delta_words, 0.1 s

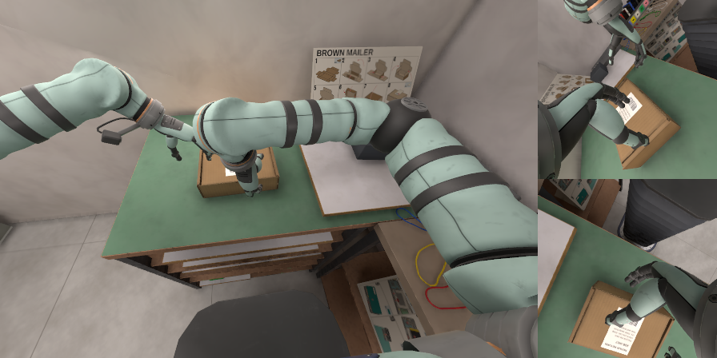R -15 355 283, 22 63 75, -9 77 -63, 64, tips 12 1 105, 18 77 106, 3 77 105. L -185 347 325, 2 100 1, -100 2 -8, 64, tips 13 -1 104, 18 -77 105, 3 -78 105. Base. Head -8 44. Camera 502, 2 80 59, 100 -2 0

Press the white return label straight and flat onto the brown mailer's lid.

R right 0 close 1t500500500i500500500m500500500 L left 7 up 3 near 1 tipaway 0 open 1t500500500i500500500m500500500 B500500500 E500500
